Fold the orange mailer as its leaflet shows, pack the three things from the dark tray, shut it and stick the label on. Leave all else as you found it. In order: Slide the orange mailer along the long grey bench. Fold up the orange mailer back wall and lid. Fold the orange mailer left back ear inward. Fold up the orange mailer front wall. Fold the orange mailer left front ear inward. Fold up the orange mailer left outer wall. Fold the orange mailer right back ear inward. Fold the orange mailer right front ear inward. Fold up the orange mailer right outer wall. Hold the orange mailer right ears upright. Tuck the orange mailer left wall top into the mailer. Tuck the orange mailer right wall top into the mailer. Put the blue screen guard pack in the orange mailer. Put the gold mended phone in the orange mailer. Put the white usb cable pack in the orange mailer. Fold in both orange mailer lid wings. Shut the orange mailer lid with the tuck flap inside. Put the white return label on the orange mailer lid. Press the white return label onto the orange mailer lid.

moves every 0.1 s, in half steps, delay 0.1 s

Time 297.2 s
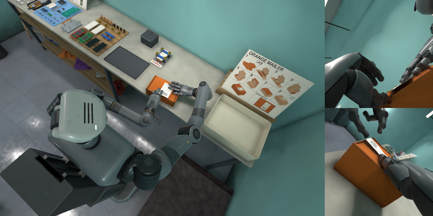C564 R553738396474594524415466540030t559603573i534645594m506655599r478644597e552678302 L516718383527549583485587453026t517474624i525432625m506432624r487460567e416709365

Rt500499501i498482517m500477520 L507504513
Rt501499500i497481517m500477520 L505504512
R509548500t499500500i497481517m500477520
Ri497481518
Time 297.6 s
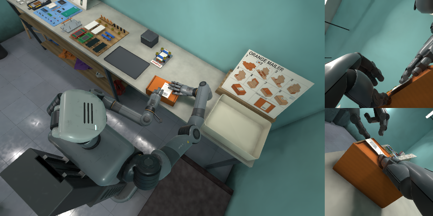C564 R553737396474594524415466540030t559603574i533644595m506654600r478644597e552678302 L516718385527549583485587453026t517474624i525432625m506432624r487460567e416709365

Ri497481518m500476520
Ri497480518
Ri497481518 L503506506
Rm500476520 L503508504
Rm500476520 L503510504
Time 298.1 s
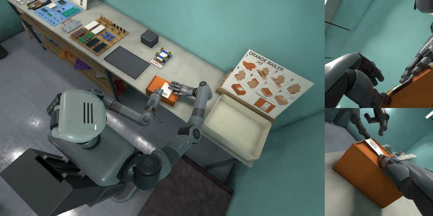C564 R553737396474594524415466540029t558603574i533644595m506653601r478644597e552678302 L516718385527549583485587453026t517474624i525432625m506432624r487460567e416709365

Ri498482516 L503510506
L504506509
Rm500476521 L506504510
Ri497480517 L506502510
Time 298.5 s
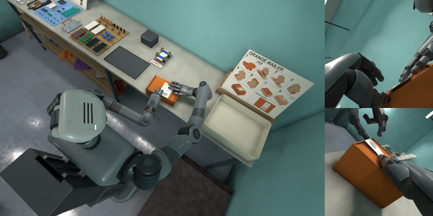C564 R553737396474594524415466540029t558603574i533644595m506653601r478644597e552678302 L516719384527549583485587453026t517474624i525432625m506432624r487460567e416709365

Ri497479517m500475521 L504500509
Rm500476520 L504498509
L504496509
Ri497479517 L506496510
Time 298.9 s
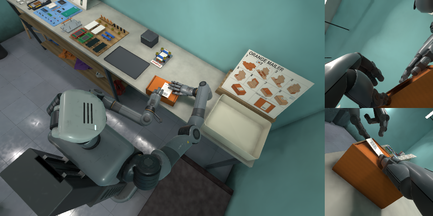C564 R553737396474594524415466540028t558603574i533643596m506653602r478644597e552678302 L516718385527549583485587453026t517474624i525432625m506432624r487460567e416709365

Ri497478518 L506496510
L506496510
L506494510e505494507
L507496513
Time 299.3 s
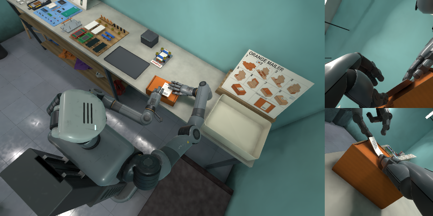C564 R553737396474593524415466540028t558603574i533642596m506653602r478644597e552678302 L517716386527549583485587453026t517474624i525432625m506432624r487460567e417708366

Rm500477518 L507496513
L507496513
Ri497478518
hold
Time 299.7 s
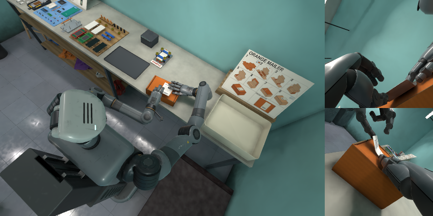C564 R553737396474593524415466540028t558603574i533642596m506652602r478644597e552678302 L517714387527549583485587453026t517474624i525432625m506432624r487460567e417708367

Ri497478519
hold
Ri497479518
Ri497479518m500478518
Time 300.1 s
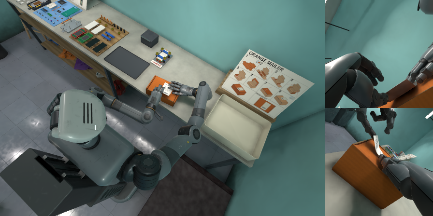C564 R553737396474593524415466540028t558603574i533643597m506652602r478644597e552678302 L517714387527549583485587453026t517474624i525432625m506432624r487460567e417708367

L504508509
hold
L502506508
hold
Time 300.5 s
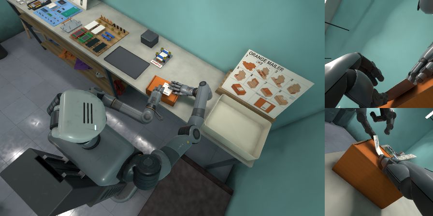C564 R553737396474594524415466540028t558603574i533643596m506652602r478644597e552678302 L517714387527549583485587453026t517474624i525432625m506432624r487460567e417708367

hold
L508506507
L512506507
Rm500479518 L516506509
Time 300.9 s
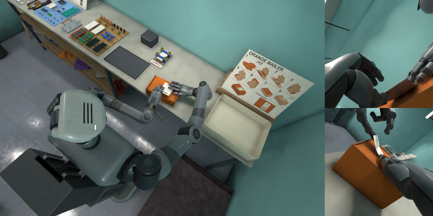C564 R553737396474594524415466540028t558603574i533643596m506652602r478644597e552678302 L517714387527549583485587453026t517474624i525432625m506432624r487460567e417708367

L516506509
L516508509
L516508509
L513508509
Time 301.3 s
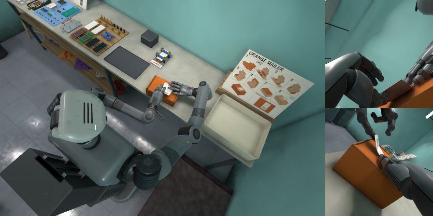C564 R553737396474594524415466540028t558603574i533643596m506653601r478644597e552678302 L520714387527549583485587453026t517474624i525432625m506432624r487460567e419708366

L511506508
L510506507
hold
Ri497478518
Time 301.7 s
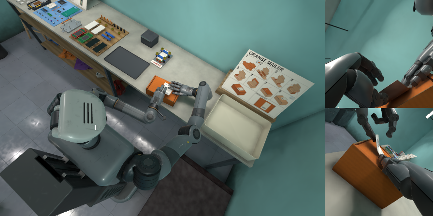C564 R553737396474594524415466540028t558603574i533643596m506653601r478644597e552678302 L522715388527549583485587453026t517474624i525432625m506432624r487460567e421708366

hold
Ri497478518m500478519 Lt500498500i500502500m500502500
Ri497478518 L503508506t500497500m500501500
Ri497478518 L503510504t501493498i500504499m500503499r500500498
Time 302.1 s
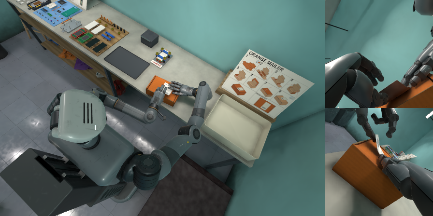C564 R553737396474594524415466540028t558603574i533643596m506653602r478644597e552678302 L522715388527549583485587453024t517473624i525433625m506433624r487460567e421708366

L503510504t500496500i500503500m500504500r500500501
L503510504t500498500i500501500m500501500r500500501
L504512505t499502501m500500501r500500501
Rm500479518 L504512505t500497500i500505500m500504500
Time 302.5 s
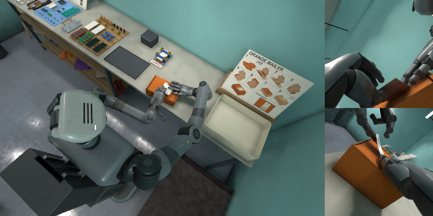C564 R553737396474594524415466540028t558603574i533643596m506653602r478644597e552678302 L521716387527549583485587453017t517469623i525436625m506436624r487460567e421708365

L503510504i500504500m500504500
L503510504t500496500i500505500m500505500
L503510504t500497500i500505500m500504500
L503510504t500497500i500505500m500504500
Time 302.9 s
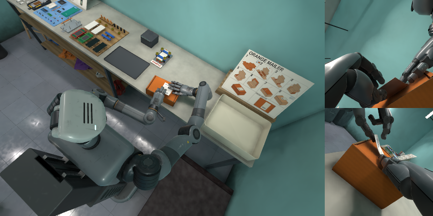C564 R553737396474594524415466540028t558603574i533643596m506653602r478644597e552678302 L521717386527549583485587453009t517466623i525441625m506440624r487460567e421709365

Lt500496500i500505500m500505500
Lt500496500i499505500m500505500
L505506507t500496500m500505500
Lt500496500m500504500
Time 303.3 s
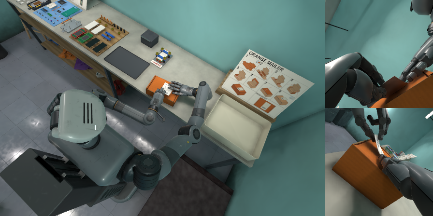C564 R553737396474594524415466540028t558603574i533643596m506653602r478644597e552678302 L521717386527549583485587453000t517462623i524447625m506446625r487460567e421709365

Lt500498500m500501500
Rm500480518 Lt500496499i500504499m500501499r500500499
Lt501492497i500506498m500503498r500500497
Lt501491497m500504498
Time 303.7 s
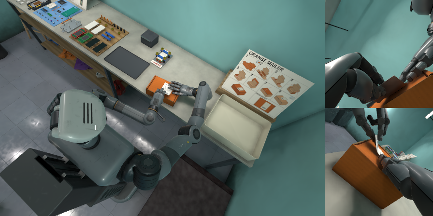C564 R553737396474594524415466540028t558603574i533643596m506653602r478644597e552678302 L521717386527549583485587453000t517461624i524447625m506447625r487460567e421709365

R511548501m500480517 Lt501490497i499507498m500505498r500500497
R509534500i497478518m500480518 Lt501492497i500506498m500504498r500500497
R507516499m500481517 Lr500500497
R507498499m500481516e523490478 Lr500500497
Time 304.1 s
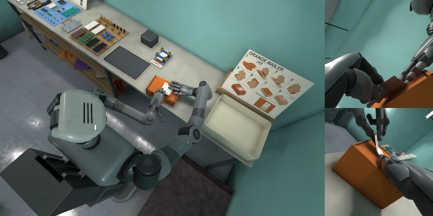C564 R553736396475594523415467540027t558603574i533641598m506652603r478644597e553678302 L521717386527549583485587453000t517461624i524448625m506448624r487460563e421709365

R508486498m500481515e525484479 Lm500503499r500500497
R518480492i498486510 Lt501493498
R526480485i499492506m500489508 Lt501492498r500499498
R536488476i499498502m500494504 L501504503500498500500t501491497i500506498m500504498r500499498
